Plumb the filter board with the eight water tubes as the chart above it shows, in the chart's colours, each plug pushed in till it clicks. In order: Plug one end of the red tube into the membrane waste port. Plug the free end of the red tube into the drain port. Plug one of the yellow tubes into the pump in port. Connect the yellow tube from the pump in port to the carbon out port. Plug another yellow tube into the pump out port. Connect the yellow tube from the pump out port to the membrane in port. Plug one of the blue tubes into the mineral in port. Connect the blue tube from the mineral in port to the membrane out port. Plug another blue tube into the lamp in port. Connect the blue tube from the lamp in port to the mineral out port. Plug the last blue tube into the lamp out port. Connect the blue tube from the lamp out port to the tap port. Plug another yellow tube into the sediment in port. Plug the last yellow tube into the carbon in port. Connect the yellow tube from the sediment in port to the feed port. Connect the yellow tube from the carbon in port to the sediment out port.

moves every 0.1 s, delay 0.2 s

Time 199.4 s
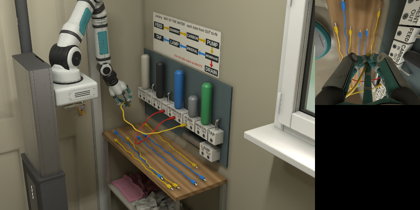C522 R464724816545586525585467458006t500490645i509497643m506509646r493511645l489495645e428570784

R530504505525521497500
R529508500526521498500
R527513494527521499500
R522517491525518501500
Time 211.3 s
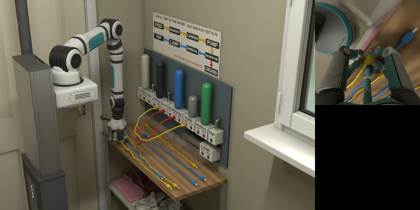C522 R446782818493599512598504522040t500471646i527491646m516523647r484523646l473491646e446619803

Rm500499500r500499500
Rt500504500i497502500m498496500r502497500l503501500
Rt500507500i494503500m497496500r503496500l507503500
Rt500507500i491503500m497496500l504502500
Ri496502500m497496500r503496500l505502500
Rt500504500i495502500m497496500r503496500l505501500
Ri494503499l504501500
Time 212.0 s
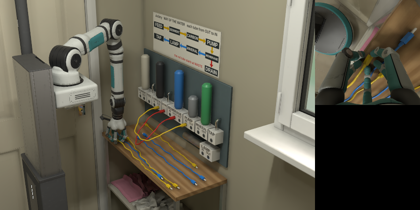C522 R446782818493599513598504522031t500477646i525491647m514519647r486519647l478493647e446619803

hold
Ri494503499l501500500
Rt500502498i494503497m497496497r503496497l505502497
Rt500506497i489504495m494492495r506492495l510503495
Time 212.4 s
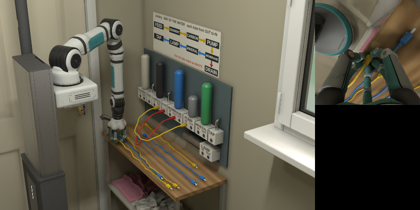C522 R446782818493599513598504522023t500481646i524491648m511516647r488516647l481494647e447619803

Rt500509496i484506492m492489493r509488492l514505492
Rt500510495i479507489m491488492r511485490l518506490
Rt500509495i478508488m491488491r511484489l519507488
Rl518507489
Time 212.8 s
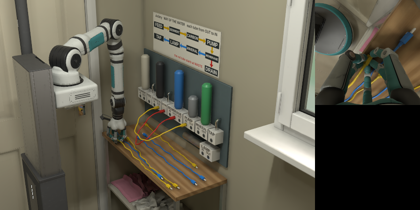C522 R446782818492599513598505522014t500486644i523491647m508510644r490514646l483494646e447619803

R499501497t500516489i469511479m485480482r517476479l529511478
R499499497t500524481i460514467m479472469r522468466l538514465
R499496497r522468466
R499493497i466512474m479472468
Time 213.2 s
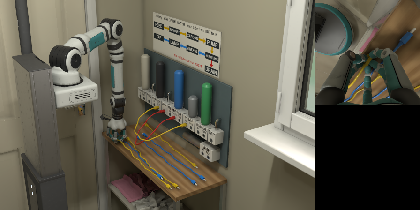C522 R446782818493599513598504522011t500488643i518493643m507510643r491514645l485494645e447618803

R499487499t500522483m479471468r520467467l536515466
R499481499t500520485i470510476m482471470r517467469l532518469
R499473499t500515490i476508483m485475478r513471477l526517477
R498466500t500513492i480507486m488478481r511474480l523516480
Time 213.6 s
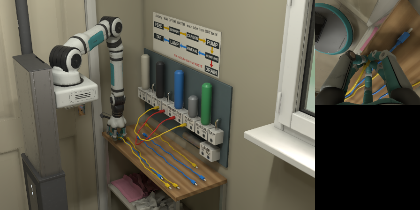C522 R446778818493599512598504521010t500489642i515495644m506511643r494514644l488493644e446615802

R497462502i479507485m487477480r511473479l524517479
R496462503t500517489i475509482m484473474r514469475l527519475
R495463503t500520485i471510477m482470469r516466469l531521469
R495465503t500521484i469511475m481469466r516465467l532521467
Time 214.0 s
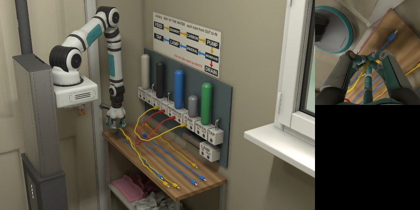C522 R445761820493599512598504522010t500489642i516494644m506511643r494514644l487493644e442599798

R495465504m482469468l532522467
R495464504l531522467
R495461505
R495455506i470511476m482469467r515464466l531523467
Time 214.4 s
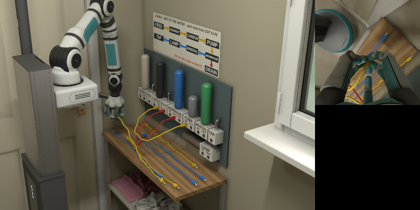C522 R444746822493599512598504522010t500489642i515495644m506511643r494514644l487494644e436585792

R494449507
R494444506
R494441507t500520485i471511476m482468466l531524466
R495440506
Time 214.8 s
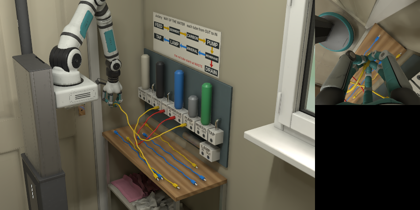C522 R442728826493599513598504522010t500489642i515495644m506511643r494514644l487494644e430573784

R496440505i471511477r514463465l531525466
R497440503
R497439502
R497439499i472511477m483467465r514462464l531526465
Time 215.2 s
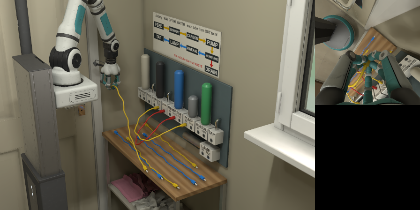C522 R440702828493599513598504521010t500489641i515495644m506511643r494514644l487494644e420559768

R497439495
R496440490
R494444482t500520486i473512478r513462465l530527465
R492451470
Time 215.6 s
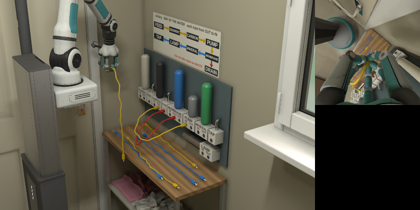C522 R439676827493599513598504521010t500489641i515495644m506511643r494514644l487494644e411551750

R491464459
R493485449t500519486m483466464r512461465l529528465
R500507446499503503500
R510525451499510509500
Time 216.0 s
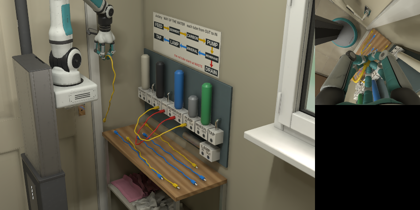C522 R435658814494599513598504521010t500490642i515495644m506511643r494514644l487494644e401547728

R518535458500517515500i474512479
R524538466501523518500
R526538471502527519500m483466463r511460464l529529465
R527537472503528518500
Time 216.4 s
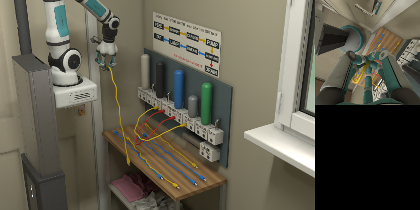C522 R439669794480597516598519504010t500489642i515495644m506511643r494514644l487495644e396548722

R528536473504528516500t500519487i475512480l528530465
R528535473506529515500
R529534474507530513500
R532534473508530510500i475512481m484465462r510460464l528531465
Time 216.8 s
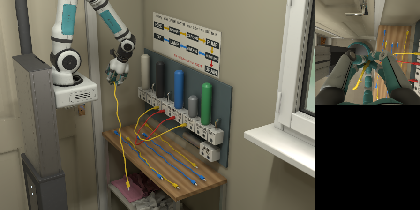C522 R452686782465586537579548463010t500489642i515495644m506511643r493514644l487495644e419550736

R535533472508531507500
R537532471508531504500
R540531470508530501500i476513482r510459464l527532465
R542529469506528498500
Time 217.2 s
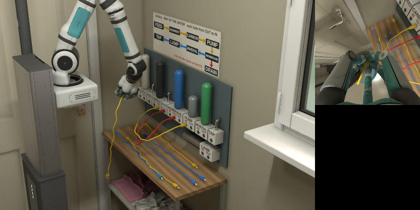C522 R465699772474577559553562443010t500489642i515495644m506511643r493514644l487494644e439556733

R543526470504526495500
R545524472502524492500i477513482m484465461r509459463l527533464
R546523473500521490500
R548521474498518489500
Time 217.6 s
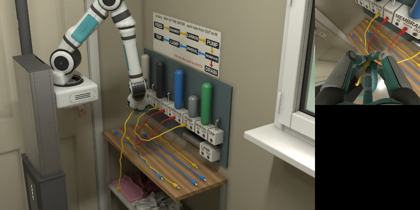C522 R486713758507570571528567431010t500489642i515495644m506511643r493514644l487494644e459570718

R549521477497515488500
R550522481495513488500
R551523487494510488500t499518487i478513483m484464460r509458463l527534464
R552524498493507487500
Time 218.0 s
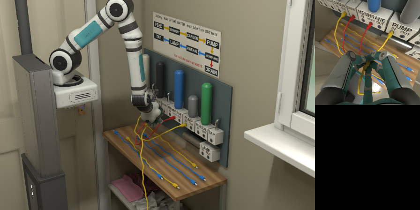C522 R505721748531569565521562424010t500489642i515495644m506511643r493514644l487494644e465577713

R548522507493504488500
R539516514494502491500
R528509515495501493500
R518504513
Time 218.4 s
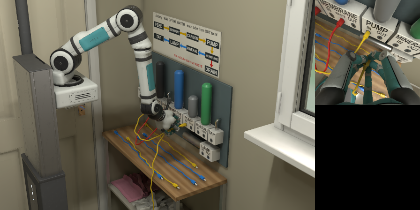C522 R527732747548568555523551417010t500489642i515495644m506511643r493514644l487494644e474588715

R511501509
R507499506
hold
R500499502t499518487i479513484m484464459
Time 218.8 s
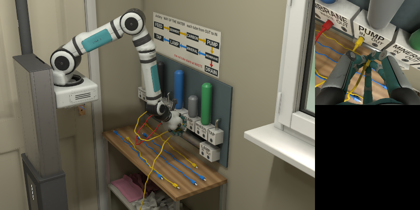C522 R534734751551568553524547415010t500489642i515495644m506511643r493514644l487494644e478593720

hold
hold
hold
hold
